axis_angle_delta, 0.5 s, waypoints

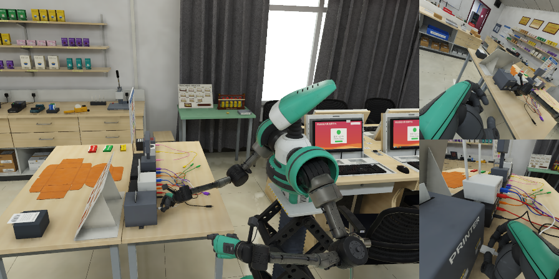R 619 -192 29, 54 -1 -84, 4 -100 4, 2, tips 18 35 107, 18 59 109, 7 45 62, -11 43 56, -22 42 51. L 392 286 217, -14 -90 -40, -99 14 1, 14, tips 17 -27 107, 17 -67 108, 7 -43 75, -10 -41 66, -22 -39 60. Base. Camera 599 1186 934, -15 -92 -35, -99 15 3

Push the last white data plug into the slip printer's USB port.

right position: 1.4 -0.1 0.3; rotation: -0.02 -0.01 -1.00 8.1; gripper: 0.0; thumb: 0.4 2.8 -2.1; index: 0.7 -2.9 -2.4; middle: 0.0 0.0 0.0; ring: 0.0 -0.1 0.0; little: 0.1 -0.1 0.0
left position: 0.0 0.0 0.0; thumb: 0.0 0.0 0.0; index: 0.0 0.0 0.0; middle: 0.0 0.0 0.0; ring: 0.0 0.0 0.0; little: 0.0 0.0 0.0
base: 0.0 0.0 0.0
